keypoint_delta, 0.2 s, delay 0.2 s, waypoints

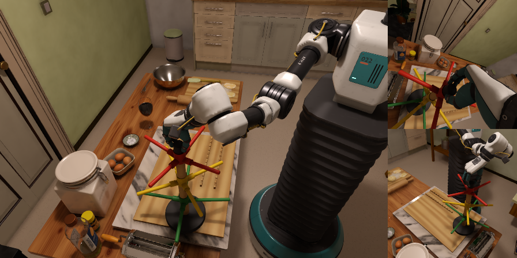R -60 534 502, 0 100 0, -76 0 65, 24, tips 16 27 124, 24 66 125, 6 66 125, -10 43 56, -22 42 51. Base. Camera 1712, -2 69 73, 100 3 0

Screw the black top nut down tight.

R500499500518501517483501484t500495500i500504500m500504500r500499500l500500500 B500499500
